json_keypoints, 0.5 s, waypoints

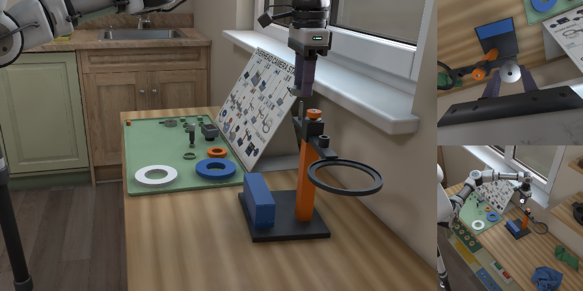R 844 21 279, 0 0 -100, -6 100 0, 40. Base. Camera 630 -788 492, 5 92 -39, 100 -5 1
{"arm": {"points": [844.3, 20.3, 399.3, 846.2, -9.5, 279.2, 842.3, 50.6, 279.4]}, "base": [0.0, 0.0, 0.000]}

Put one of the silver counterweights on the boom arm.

{"arm": {"points": [846.1, 20.3, 382.0, 847.7, -4.7, 262.0, 844.7, 45.9, 262.1]}, "base": [-0.2, 0.8, 0.000]}
